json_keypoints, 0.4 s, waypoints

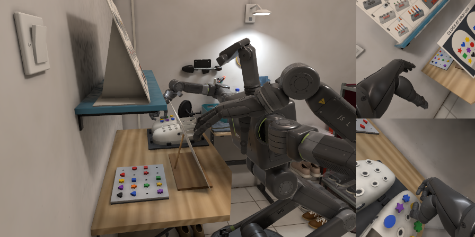R 411 -448 87, 7 0 -100, 98 20 7, 11, tips 16 29 102, 17 67 108, 6 43 74, -10 40 66, -21 39 60. L 350 365 279, 24 -14 -96, -83 48 -28, 96, tips 15 12 123, 21 -106 124, 4 -106 125, -13 -107 122, -28 -104 102. Base. Camera 568 913 514, -19 -94 -29, -98 20 -1
{"right": {"points": [403.0, -448.8, 206.8, 395.9, -451.3, 86.0, 426.3, -445.3, 88.1], "thumb": [15.5, 29.2, 101.7], "index": [17.3, 67.3, 107.9], "middle": [6.5, 43.3, 74.0], "ring": [-10.2, 40.2, 65.9], "little": [-21.3, 38.9, 59.7]}, "left": {"points": [320.4, 381.6, 393.8, 301.5, 392.8, 262.3, 397.9, 337.2, 294.9], "thumb": [15.0, 12.0, 123.1], "index": [21.1, -105.7, 124.2], "middle": [4.0, -106.2, 125.3], "ring": [-12.6, -106.9, 121.5], "little": [-28.2, -104.4, 102.2]}, "base": [0.0, 0.0, 0.000]}

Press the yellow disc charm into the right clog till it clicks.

{"right": {"points": [405.0, -450.0, 200.5, 391.2, -453.0, 79.2, 434.8, -444.1, 82.2], "thumb": [18.0, 16.8, 110.3], "index": [16.3, 72.3, 107.9], "middle": [6.2, 43.5, 73.6], "ring": [-10.2, 40.0, 65.7], "little": [-20.9, 39.0, 59.8]}, "left": {"points": [322.7, 379.4, 394.5, 303.7, 391.2, 263.1, 400.2, 335.5, 295.3]}, "base": [0.5, 0.1, 0.001]}
